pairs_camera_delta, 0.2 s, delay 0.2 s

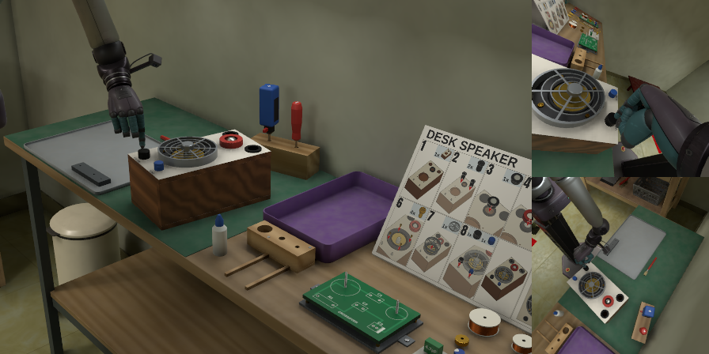R -293 -82 1686, 17 94 29, 31 23 -92, 0, tips 21 44 80, 17 51 125, 6 44 74, -10 41 66, -23 39 60. Base. Camera 821, 1 -90 -43

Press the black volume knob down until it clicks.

position x=-28 y=-49 z=-36 rotation rx=+9.5 ry=+4.5 rz=-13.2 thumb thumb_x=+1 thumb_y=+0 thumb_z=+0 index index_x=+0 index_y=-3 index_z=-1 middle middle_x=+0 middle_y=-1 middle_z=+0 ring ring_x=+0 ring_y=+0 ring_z=+0 little little_x=+0 little_y=+0 little_z=+0 | base forward=+0 left=+0 turn_left=+0.0
